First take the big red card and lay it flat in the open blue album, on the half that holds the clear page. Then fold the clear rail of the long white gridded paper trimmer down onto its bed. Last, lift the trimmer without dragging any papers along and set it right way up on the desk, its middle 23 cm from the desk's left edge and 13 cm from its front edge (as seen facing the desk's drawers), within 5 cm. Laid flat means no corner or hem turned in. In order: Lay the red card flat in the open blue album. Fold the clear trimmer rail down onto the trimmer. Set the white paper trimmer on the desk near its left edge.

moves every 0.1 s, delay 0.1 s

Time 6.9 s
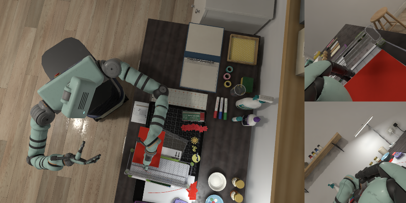C581 R422750229565486574575500434080t513490603i518589604m503590605e321806213 L489800210497599487519513597080t513511603i518411604m503410605e510779308

hold
L500499503
hold
hold
Lt500497501i500502501m500503500
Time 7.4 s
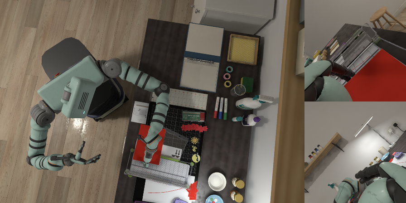C581 R422750229565486574575500434080t513490603i518589604m503590605e321806213 L490801213497599488519513597080t513511603i518411604m503410605e511779310

L500499503t500492501i500508501m500508500
Lt500488501i500511501m500512500
L500499503t500489501i500512500m500512500
L500499503t500487500i500511500m500512500
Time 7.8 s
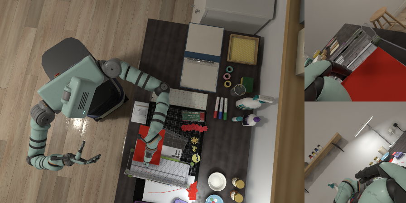C581 R422750229565486574575500434080t513490603i518589604m503590605e321806213 L490801214497599488519513597071t513504604i518420605m503420605e512779311

L500499503t500487500i500512500m500512500
L501499503t500487500i500512500m500512500
L501499503t500487500i500512500m500512500
L500500503t500488500i500512500m500512500
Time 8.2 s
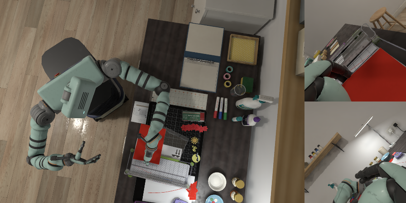C581 R421750229565486574575500434080t513490603i518589604m503590605e321806213 L490801215497599487519513597047t512492604i518433605m504433605e512779312

L500500504t501489500i500511500m500511500
L501498504t501490500i500505500m500505500
L501497503i500502500
L500495502t501486497i500511497m500505498
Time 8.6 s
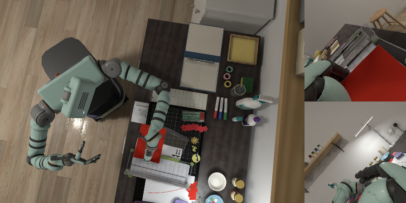C581 R422750229565486574575500434080t513490603i518589604m503590605e321807213 L490800216497599487519513597027t513483605i518443606m504443605e512779313

L499493503t503472490i499521493m500511496
L500492504t504466484i499526489m500515495
L500493504t503478489i499516493
L500494503t501489495i500511496m500505499
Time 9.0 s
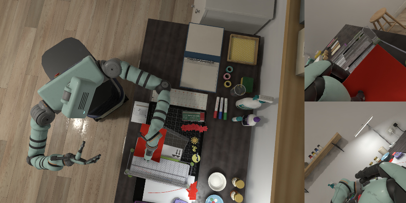C581 R422750229565486574575500434080t513490603i518589604m503590605e321806213 L490798217497599487519513597000t514464600i517456602m503454602e513778314

L500494503t501495499i500506499m501502501
L500493503t500499501i499504500m500501501
L500493503t499501501i499502500m500501501
L500493503t499502501i499502500
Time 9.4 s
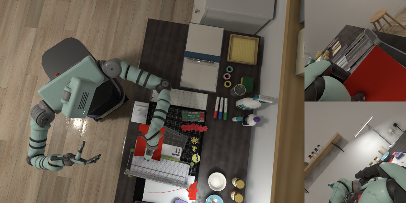C581 R422750229565486574575500434080t513490603i518589604m503590605e321806213 L491796218497599487519513597000t514465601i518456604m503454604e513776314

L500494503t499503502i500502500m500502500
L500496502t499504502i500502500m500501500
Li500501500
Lt500502501
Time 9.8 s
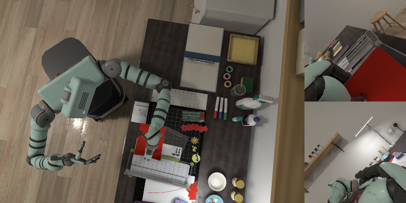C581 R422750229565486574575500434080t513490603i518589604m503590605e321806213 L491794218497599487519513597001t513469603i518456605m503455604e513776315

hold
Lm500501500
L499497502t500496499i500503499m500502500
L500495502t501493498i500505499m500503500
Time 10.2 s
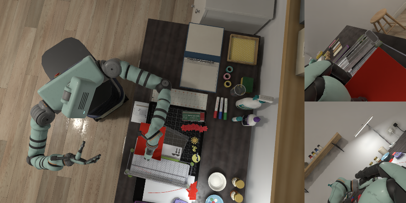C581 R422750229565486574575500434080t513490603i518589604m503590605e321806213 L491794218497599487519513597002t513471604i517456605m503455605e513775315

L500495502m500503499
L500495503t500493498i500505499
L500495503m501503499
L499495502i499505498
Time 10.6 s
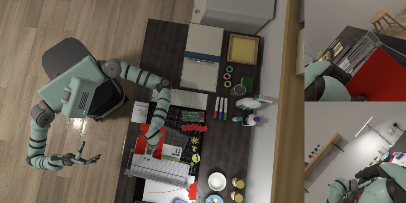C581 R422750229565486574575500434080t513490603i518589604m503590605e321806213 L491793219497599487519513597000t513469604i518459605m503457604e514775315

L499495502t500493498
L500495502m500503499
L500495502
L500495503
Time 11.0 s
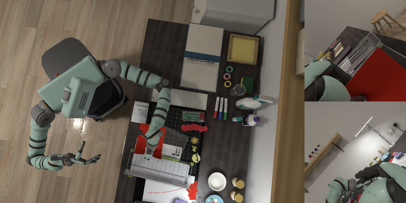C581 R422750229565486574575500434080t513490603i518589604m503590605e321806213 L491791220497599487519513597000t513469604i517459605m504457605e514774315

L499495503
L499495502t501493498
L500496501
Li500505498
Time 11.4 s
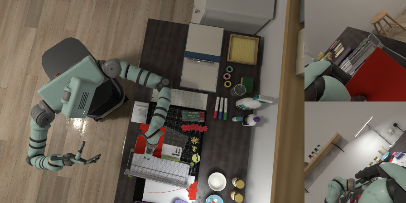C581 R422750229565486574575500434080t513490603i518589604m503590605e321806213 L491790220497599487519513597000t513469604i517459605m504457605e514773316

hold
hold
L500487507
L501474512
L503462518500499500500
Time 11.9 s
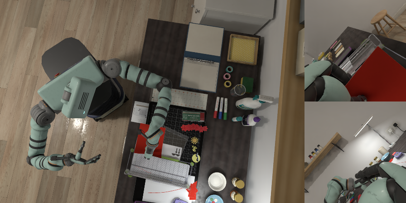C581 R422750229565486574575500434080t513490603i518589604m503590605e321806213 L491788221497599487519513597000t513469604i518459605m504457605e514772316

L505454522500498500500
L507453526500497500500
L509454528500496500500
L512456531500494500500
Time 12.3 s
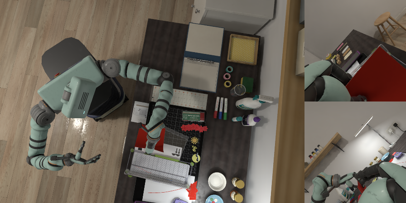C581 R422750229565486574575499434080t513490603i518589604m503590605e321806213 L494770230498599487516513598000t513468604i518459605m504458605e515762322

L514459532500492500500
L513465530500491500500
L510472525501492500500t500493498
L506483514
